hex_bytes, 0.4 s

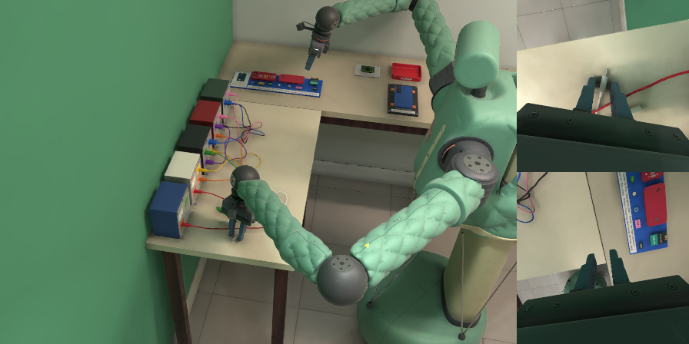R 208 1166 1872, -26 97 5, 19 0 98, 23. L -58 1352 1160, -14 97 -21, -84 0 55, 25. Base. Camera 1366, 1 68 73, 100 -1 0

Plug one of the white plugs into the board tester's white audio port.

800800800800800800CAA8008008007FF80281DFFF800800800
